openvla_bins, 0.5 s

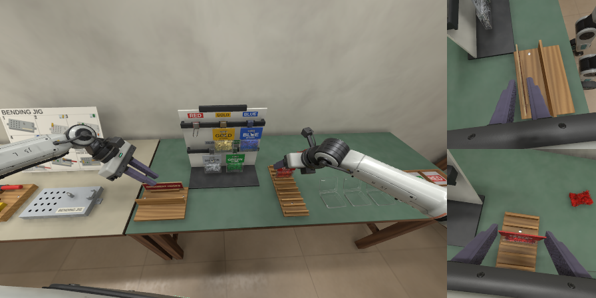R 277 74 642, -3 25 97, 100 -3 3, 93. L -275 119 583, 52 59 62, 5 70 -71, 22. Base. Head 7 45. Camera 1358, 0 -71 -70

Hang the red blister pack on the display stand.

128 128 128 128 129 127 155 128 128 128 128 128 128 43 128 128 128 128 128
